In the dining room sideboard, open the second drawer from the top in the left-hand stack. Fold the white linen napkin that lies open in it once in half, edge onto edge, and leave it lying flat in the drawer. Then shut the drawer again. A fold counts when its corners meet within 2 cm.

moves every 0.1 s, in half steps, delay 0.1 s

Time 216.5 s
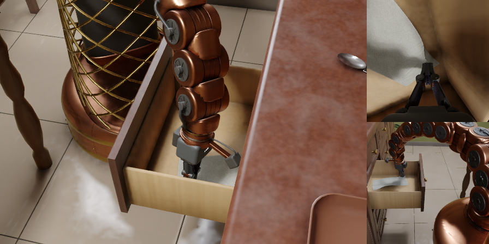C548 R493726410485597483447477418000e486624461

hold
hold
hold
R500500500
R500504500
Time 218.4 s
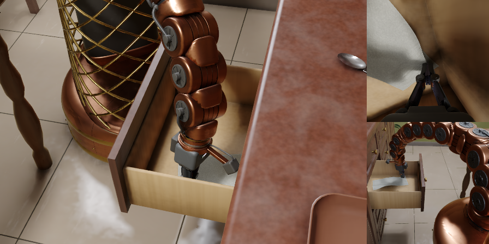C548 R492727409485597483447477418000e485627461

R521448527508488491500
R524450532510484490500
R524458535511484489500
R521466527510486490500
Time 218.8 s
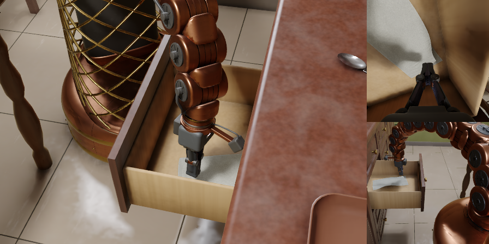C548 R497718415492599486453484413000e486616464

R514478520507490493500
R507490510
hold
hold
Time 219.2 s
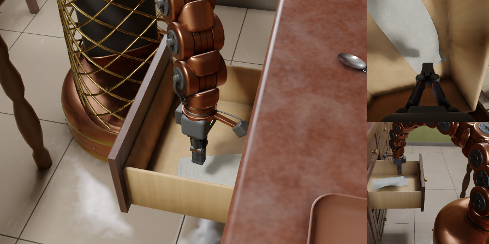C548 R499713418497599490457489410000e486610465

hold
R500502500500506497500
R500502500500512497500
R500504497500520497500
R501504496500526494500
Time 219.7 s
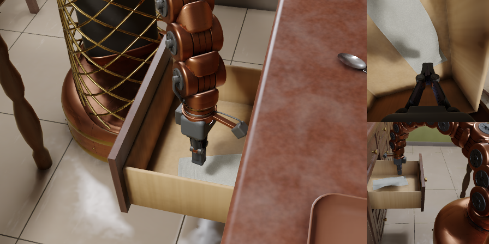C548 R499714418497599490454490412000e485610465

R500506497499532493500
R499506496499536493500
R500506494499536493500
R500506494499536493500
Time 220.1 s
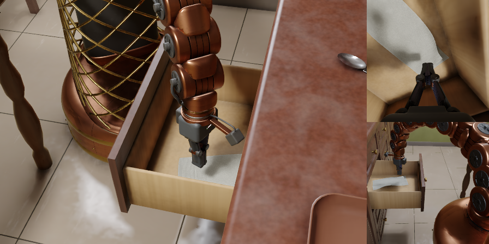C548 R499715417499599490435492424000e484611464

R500506497499536493500
R500506497500534492500
R501506496500534492500
R500506494499534493500
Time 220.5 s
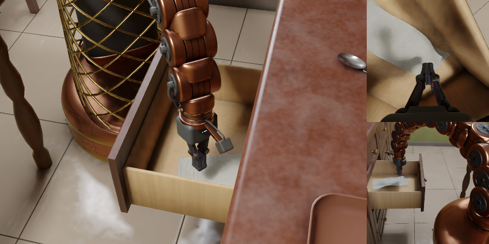C548 R499716416502599489417495444000e483611463

R500504494497532494500
R501504496497528494500
R501504496499522496500
R500502497500516497500
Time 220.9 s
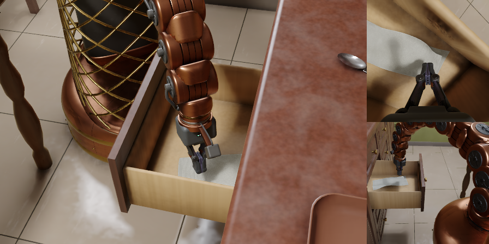C548 R499717415504599487407499464000e483612463

hold
hold
hold
R501512493500500500540
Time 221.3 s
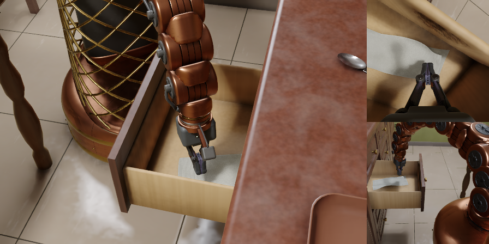C548 R499717415504599487404500471000e483612463

R501522484500500500540
R503532480500500500540
R501532482500500500539
R500530489
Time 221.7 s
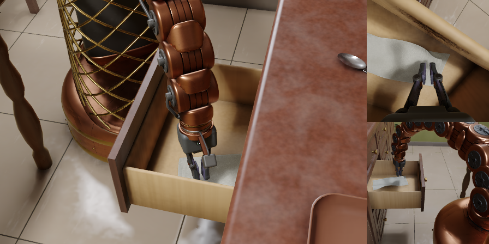C548 R500721412504599487404500471013e483617461

R500522494
R501520499
R500518500
R500512500
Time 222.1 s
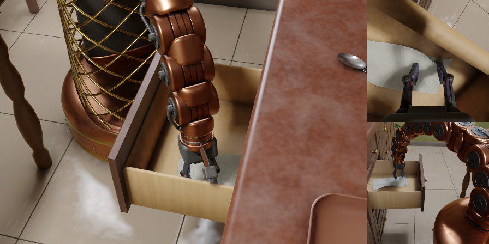C548 R500727410504599487404500471044e482623459

hold
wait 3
R500500500
R500504500
R500506500
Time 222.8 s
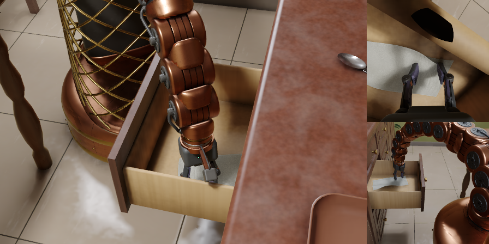C548 R500728410504599487404500471044e482624459

R500508500
R500500500
hold
hold
hold
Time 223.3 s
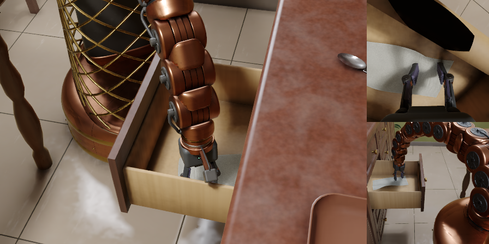C548 R500729410504599487404500471044e482625459

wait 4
R500502500
hold
hold
R493504499500500500514
R487506496
hold
R496504499
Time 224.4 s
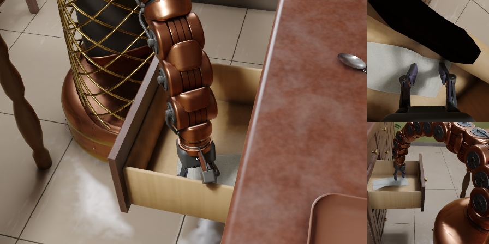C548 R498729410504599487404500471055e482625459

hold
hold
hold
R496504496500492500508
R493506493500486500500
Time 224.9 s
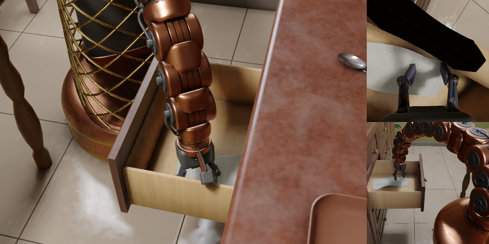C548 R498730410504599487404500471058e481625459

R494506494500488500500
hold
hold
hold
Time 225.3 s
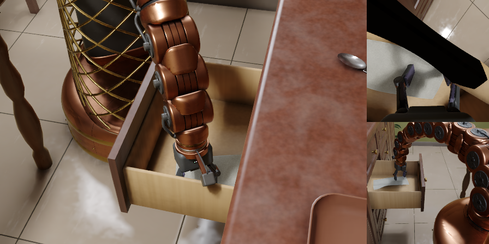C548 R498730409505599487407500464065e480626458

R500486503
R500470508500496500500
R506458514499488501500
R513460521500478500500
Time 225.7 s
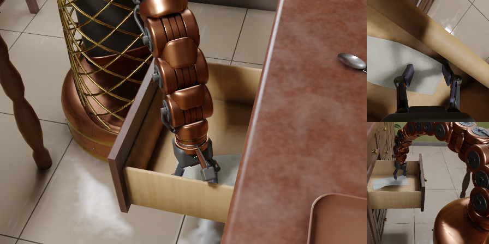C548 R497726410505599487407500462066e480623459

R520466525500470500500
R520470525500466500500
R521474524501468501500
R519480521503472500500
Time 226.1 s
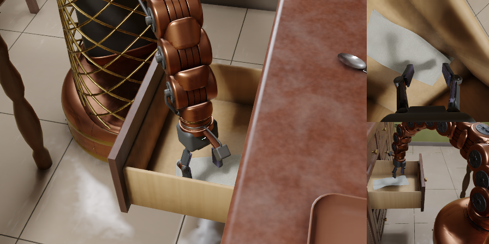C548 R501719415507599488418499443066e482615462

R514486517501478499500
R509488511500486500500
R504492504500492500500
hold
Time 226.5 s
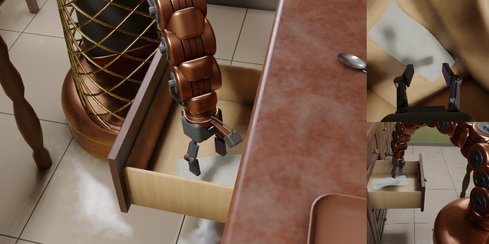C548 R504716418509599489426499432066e484611464

hold
R500500500
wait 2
R501486501500500500460
R507474507501498499460
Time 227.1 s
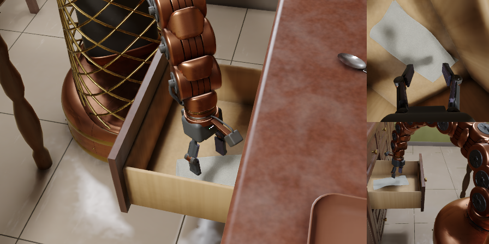C548 R504716418509599490427500432066e483611464

R530488512501488496460
R554516519504480493460
R572536523506474491460
R578536523504472490460
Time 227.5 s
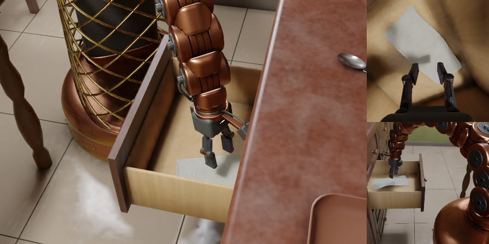C548 R512715421513599493434503425039e486610465

R572530523504474490465
R558524523506478491500
R538518515503486494500
R524516507501492496500
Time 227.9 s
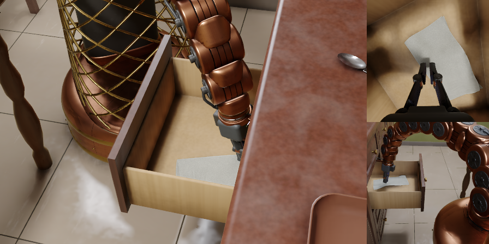C548 R526721426520598499448509415003e491618465

R511520503
R503524500
R499524501
R499520501
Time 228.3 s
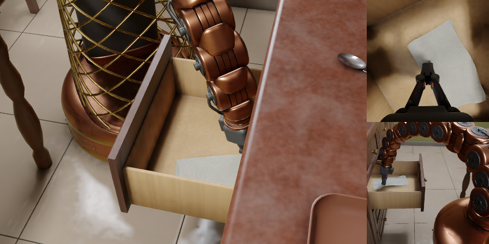C548 R528725426521598500450510414000e492622464

R499512501
hold
hold
hold
R500502500
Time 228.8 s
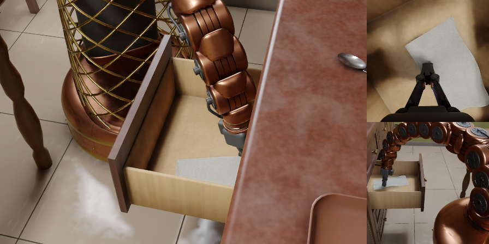C548 R528728426521598500450510414000e492625464

R500504500
R500506500
R500506500
R500506500
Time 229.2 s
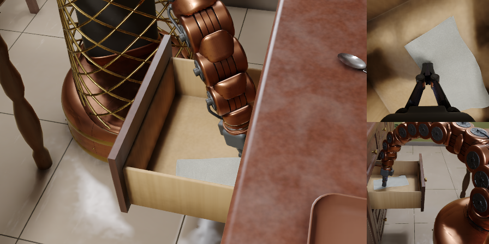C548 R528729426521598500450510414000e492625464

R500506500
R500508500
R500500500
hold
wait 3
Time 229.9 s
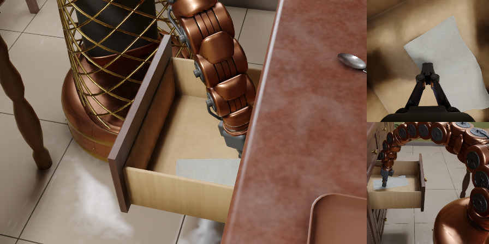C548 R528729426521598499450510414000e492626463

hold
R492486503
R480468503
R465444505
R453432508
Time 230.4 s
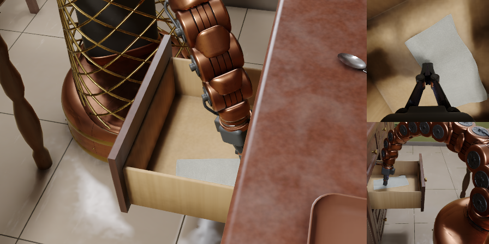C548 R525725427521598499450510414000e491622464

R441420509500498500500
R435418509
R435412512500494503500
R438412515500490506500
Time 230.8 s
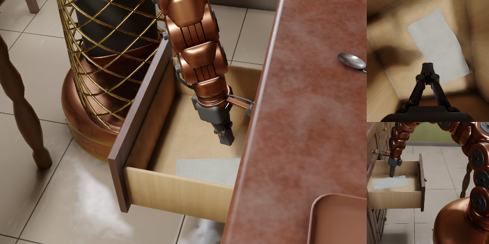C548 R513708429522598499451510413000e485605468

R439408516497482509500
R442412516497478511500
R449414515496476513500
R456424513496476513500
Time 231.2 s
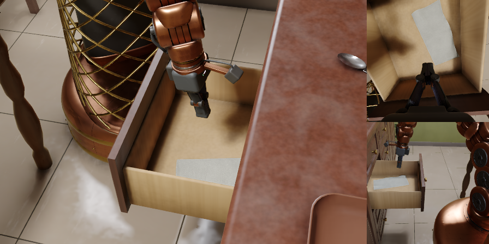C548 R501690432516599498462504408000e480587474

R468442513497480511500
R477462509499486507500
R489480503500492503500
hold
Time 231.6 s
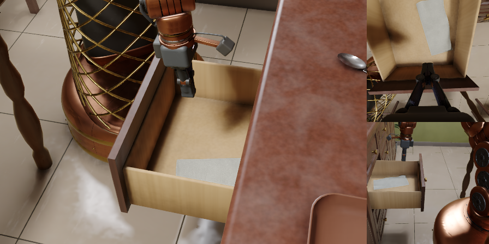C548 R494678435511599497473500404000e478577480

hold
hold
R501508496500506500540
R504516490500512500540
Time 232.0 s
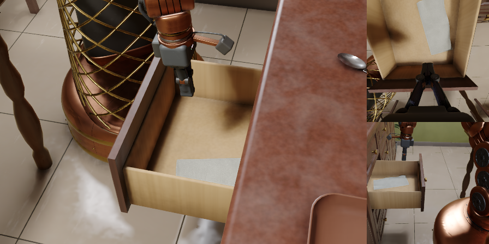C548 R494678434511599497474500404000e478576480

R507526482499520499540
R508532477499526499540
R510538473497532497534
R510542470497536497500
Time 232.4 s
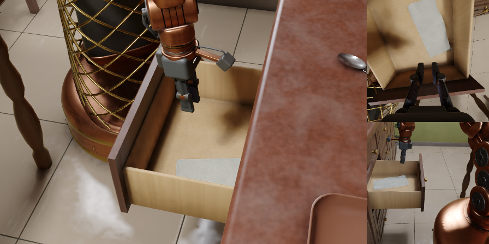C548 R496684430511599495459500409023e479581478

R511544469497536497500
R511544469497536497500
R510544467496536496500
R508550469496538496500
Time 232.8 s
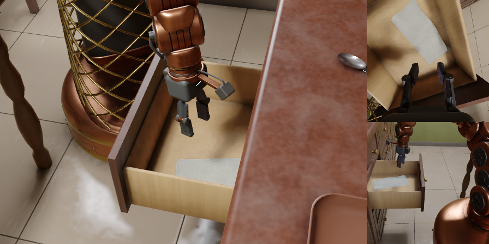C548 R498693424511599491437500423044e480590473

R507554470494536497500
R505556472493536496500
R504560473493536496500
R501564473491536494500
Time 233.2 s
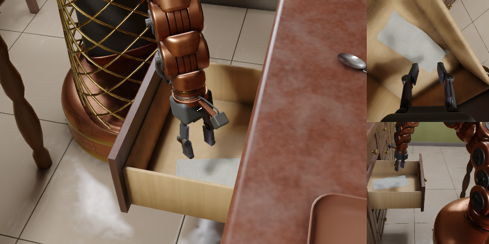C548 R499705418510598485419499442044e480600469

R500564477491532494500
R497560483491528494500
R497550489493522496500
R496532493494514497500
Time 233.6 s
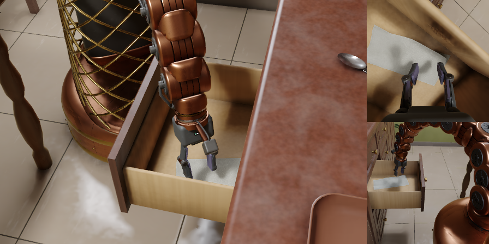C548 R499718413509597479408500461044e480611466

R497514494496508499500
hold
hold
hold
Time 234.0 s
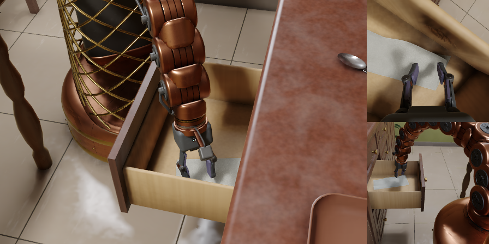C548 R499721413509597476406500466044e481615465

R497510497499500501500
R494518492497500500500
R491524492
R493524493497500500500
R497522497
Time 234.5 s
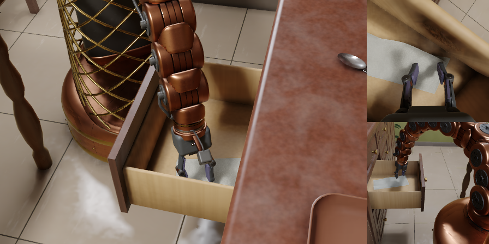C548 R498724411509596475406500466044e480618464

R500518500
hold
hold
R499500499
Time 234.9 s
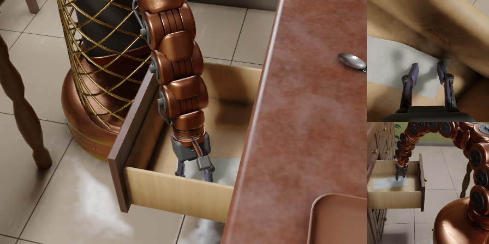C548 R497728411509596474406499466044e479621463

hold
hold
R500498500
R500500500
R500504500
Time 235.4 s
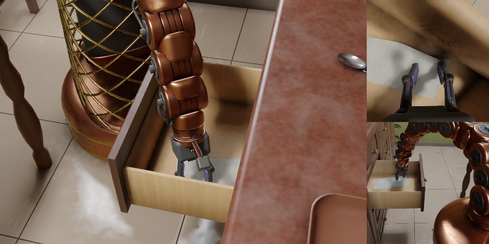C548 R497728411509596474406499466044e479621463

R500506500
R500506500
R500508500
R500500500
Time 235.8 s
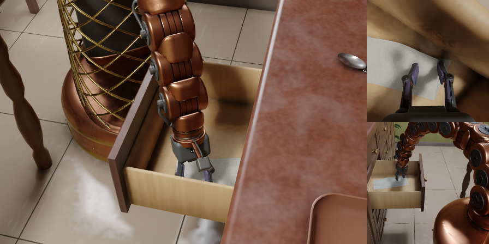C548 R497729411509596474406499466044e479622463

hold
hold
hold
hold
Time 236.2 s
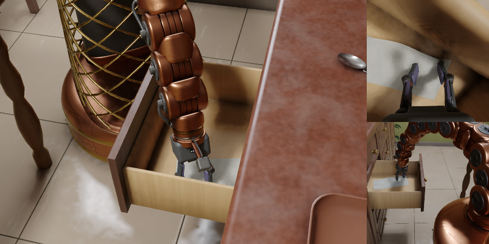C548 R497729411509596474406499466044e479622463

hold
R500502500
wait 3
R493506493500484500516
R490508487500472500500
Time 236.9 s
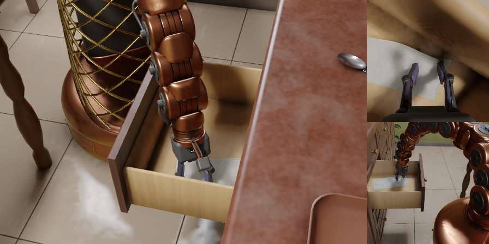C548 R497729411509596474406499466044e479622463

R489508489500480500500
R496506496
hold
R503502500500498500500
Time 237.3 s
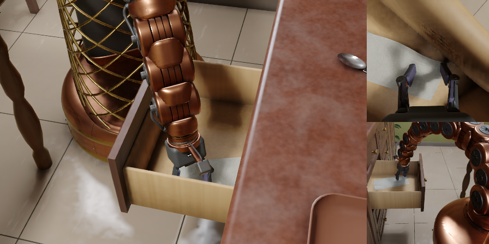C548 R496729409512596476411500455059e475623462

hold
hold
R499490504
R499478507
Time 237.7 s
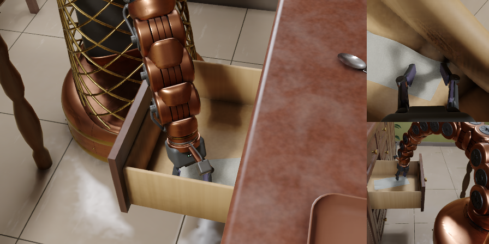C548 R496729409512596476411500454059e475623462

R506468511
R514466517
R517472520
R516482515
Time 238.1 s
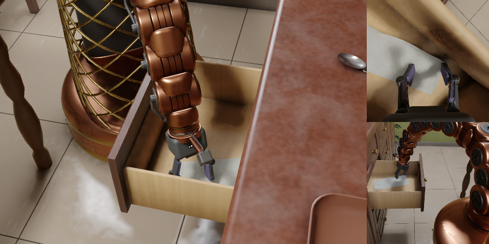C548 R497724411512596475411499454060e477617464

R511490506
hold
hold
hold
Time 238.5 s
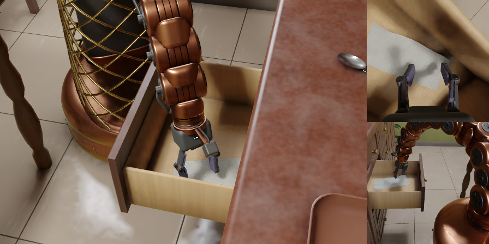C548 R499721413512596476411499454060e479615466

R499490501501494501460
R500478503503488503460
R500462506506480506460
R500454508510472507460
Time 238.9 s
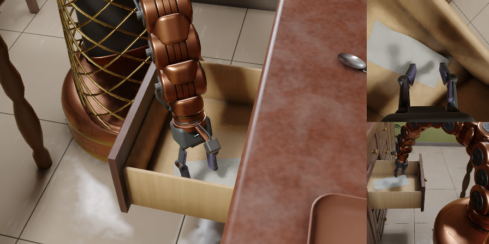C548 R499718414512597478414499449051e479613466

R501446507511468508460
R500446511513466510462
R500446511513468510500
R500452508511470508500
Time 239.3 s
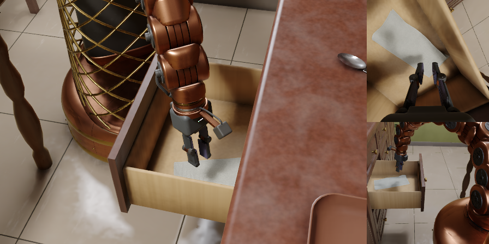C548 R499707415510599487428498430016e478606466

R501464507510478507500
R500478506507484504500
R500488503
hold
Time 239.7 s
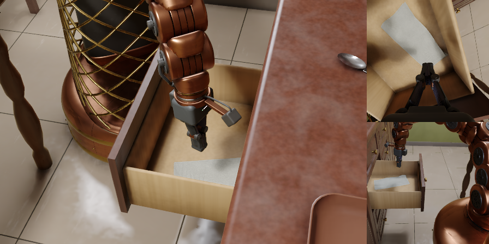C548 R499700416507600494439499421000e478602466

hold
hold
R499484507500494500500
R493466516499488499500
R485444527499482496500
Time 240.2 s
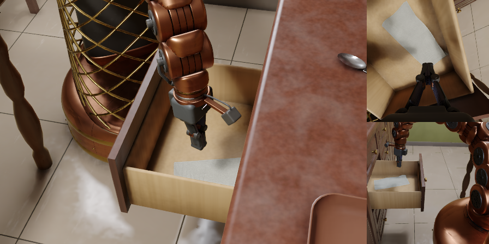C548 R499699417507600494441500420000e478601467

R476430538499478493500
R464432551497476492500
R457436556496478487500
R445450559494480483500
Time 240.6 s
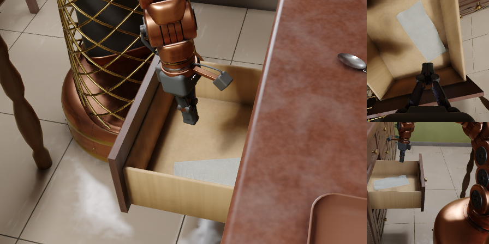C548 R494686425513599493453500412000e476586475

R433464563494482480500e430440540
R424478566493484479500e406454533
R421486566493486476500
R424498566493488473500
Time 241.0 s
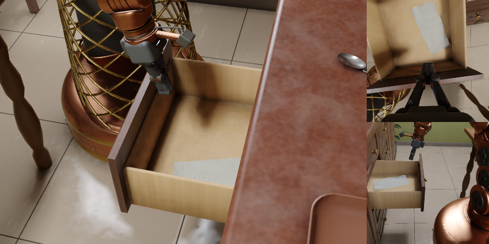C548 R481677438528595490465500406000e461572484

R424504563493490473500
R430516554491490472500
R441532540491492469500
R452548529493496465500
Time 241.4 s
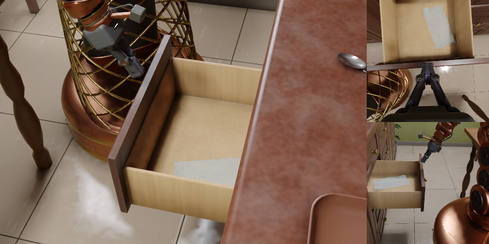C548 R465678450548587486472499404000e428572490

R462558516493498465500
R476558507493500468500
R500552500493500473500
R518536496496500482500
